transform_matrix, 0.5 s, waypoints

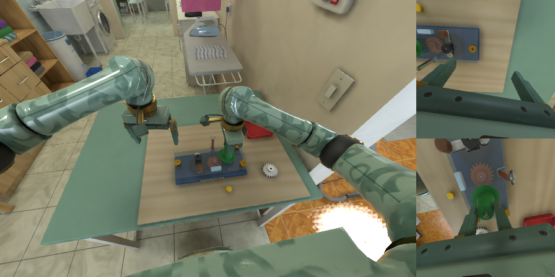R 443 -145 139, 1 0 -100, 100 -3 1, 32. L 456 91 220, -2 0 -100, 21 98 0, 110. Base. Head -10 51. Camera 130 -14 600, 62 -11 -78, -18 -98 0
right matrix: 0.025 1.000 0.010 0.443 1.000 -0.025 0.001 -0.145 0.001 0.010 -1.000 0.139; gripper: 0.032
left matrix: -0.977 0.212 -0.018 0.456 0.212 0.977 0.002 0.091 0.018 -0.002 -1.000 0.220; gripper: 0.110
base: 0.000 0.000 0.000
head: -0.179 0.889

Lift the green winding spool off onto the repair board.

right matrix: 0.025 1.000 0.008 0.442 1.000 -0.025 0.001 -0.145 0.001 0.008 -1.000 0.187; gripper: 0.026
left matrix: -0.977 0.212 -0.017 0.456 0.212 0.977 0.002 0.091 0.017 -0.002 -1.000 0.220
head: -0.180 0.889
